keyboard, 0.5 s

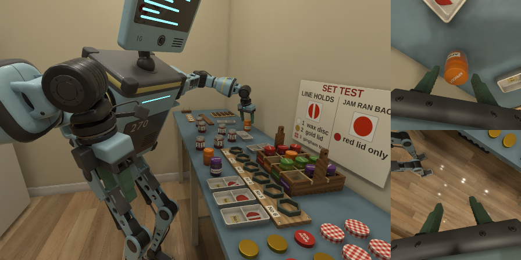R -150 236 342, 11 98 16, 81 0 -58, 55. L 353 389 1342, 19 97 17, -65 0 76, 68. Base. Camera 460, 0 32 95, 100 1 0

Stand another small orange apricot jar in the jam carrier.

L> f2 x40
